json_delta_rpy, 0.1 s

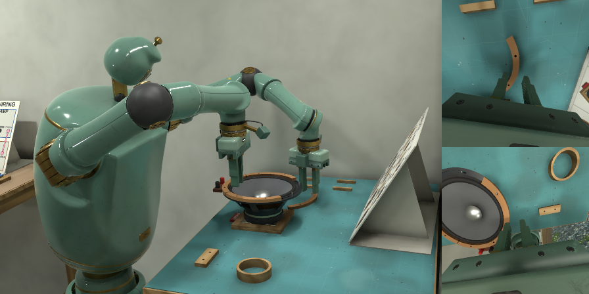R 455 -5 165, 0 1 -100, 2 -100 -1, 20. L 572 281 49, 1 0 -100, 95 -32 1, 30. Base. Camera 939 -1210 616, -38 88 -27, 92 38 -7

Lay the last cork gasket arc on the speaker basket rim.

{"left": {"position": {"x": 0.3, "y": 0.0, "z": -7.8}}}
